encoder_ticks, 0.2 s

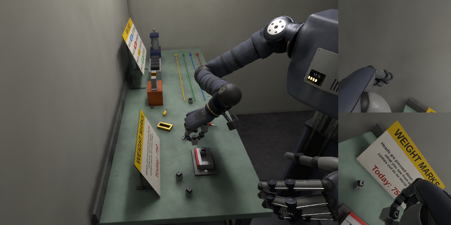R joints 44 37 -59 123 19 -114 75, 470 -197 149, -8 -17 -98, 92 -39 0, 8, tips 15 31 124, 16 63 125, 7 45 63, -10 43 56, -22 41 51. L joints 26 23 3 126 51 -76 62, 541 156 389, 29 -85 -44, -96 -26 -12, 96, tips 15 12 123, 21 -106 124, 4 -106 125, -13 -107 122, -28 -104 102. Torso joints 801. Base. Camera 823 274 714, -37 -71 -60, -87 50 -4
2548,2475,1379,3443,2263,749,2899,8,15,31,124,16,63,125,7,45,63,-10,43,56,-22,41,51,2349,2310,2084,3487,2626,1181,2755,96,15,12,123,21,-106,124,4,-106,125,-13,-107,122,-28,-104,102,801,0,0,2048

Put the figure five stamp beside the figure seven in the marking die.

2509,2448,1319,3444,2208,740,2971,0,15,42,121,17,52,122,7,45,63,-10,44,55,-21,41,51,2351,2310,2083,3488,2625,1180,2757,96,15,12,123,21,-106,124,4,-106,125,-13,-107,122,-28,-104,102,800,0,0,2048
